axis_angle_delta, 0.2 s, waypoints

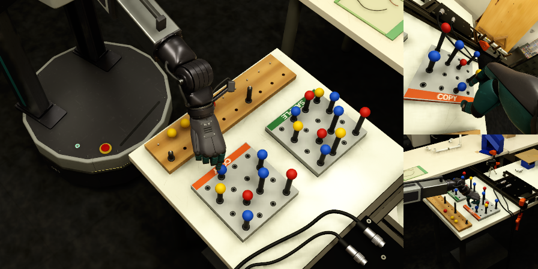R 740 -242 97, 0 0 -100, 78 -62 0, 19, tips 15 21 122, 15 75 123, 7 34 81, -8 29 73, -18 31 64. Base. Camera 1087 -784 1239, -31 43 -85, 82 57 -1

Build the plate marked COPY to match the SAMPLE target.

position: -4.6 0.8 0.0; rotation: 0.00 0.00 -1.00 8.0; gripper: 2.0; thumb: 0.0 0.0 0.0; index: 0.0 0.0 0.0; middle: 0.0 0.2 0.5; ring: 0.0 0.1 0.2; little: 0.0 0.1 0.5
base: 0.0 0.0 0.0
